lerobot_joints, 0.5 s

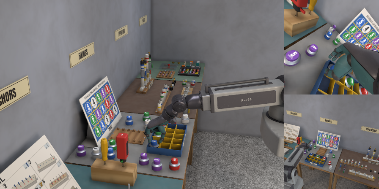R joints -10 82 17 -9 -46 15, 645 99 889, 0 -1 -100, 100 -1 0, 36, tips 15 22 122, 24 73 123, 6 73 123, -9 30 74, -17 31 64. Torso joints 657. Base. Camera 428 1379 1639, 20 -91 -36, -98 -21 -1
{"j1.pos": -10.0, "j2.pos": 82.2, "j3.pos": 17.0, "j4.pos": -9.2, "j5.pos": -46.4, "j6.pos": 14.7, "grip.pos": 38, "thumb_x.pos": 14.6, "thumb_y.pos": 21.8, "thumb_z.pos": 121.8, "index_x.pos": 24.0, "index_y.pos": 72.6, "index_z.pos": 122.7, "middle_x.pos": 5.7, "middle_y.pos": 72.5, "middle_z.pos": 122.6, "ring_x.pos": -8.6, "ring_y.pos": 29.7, "ring_z.pos": 73.7, "little_x.pos": -17.4, "little_y.pos": 30.8, "little_z.pos": 64.0, "t1.pos": 657.3, "forward.pos": 0.0, "left.pos": 0.0, "turn_left.pos": 0.0}

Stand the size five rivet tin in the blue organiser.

{"j1.pos": -15.7, "j2.pos": 81.5, "j3.pos": 23.3, "j4.pos": 9.2, "j5.pos": -45.5, "j6.pos": -15.3, "grip.pos": 39, "thumb_x.pos": 14.7, "thumb_y.pos": 21.5, "thumb_z.pos": 121.9, "index_x.pos": 24.0, "index_y.pos": 72.1, "index_z.pos": 122.7, "middle_x.pos": 6.8, "middle_y.pos": 73.5, "middle_z.pos": 122.6, "ring_x.pos": -8.6, "ring_y.pos": 30.7, "ring_z.pos": 76.8, "little_x.pos": -17.4, "little_y.pos": 30.7, "little_z.pos": 68.4, "t1.pos": 657.3, "forward.pos": 0.0, "left.pos": -0.1, "turn_left.pos": 0.0}
